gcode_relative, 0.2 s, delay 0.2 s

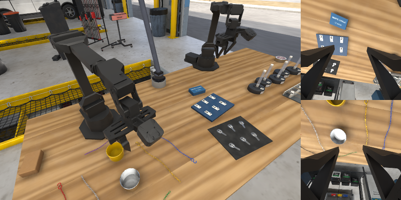R 396 -458 176, 11 -2 -99, 0 100 -2, 48. L 302 182 248, -3 -1 -100, 4 100 -1, 66. Camera 634 -574 566, -61 47 -64, 64 76 -5

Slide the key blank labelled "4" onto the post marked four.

T1 G91 G1 X10.7 Y41.2 Z-9.8 A0.1 B-1.6 C-0.1 S43.4
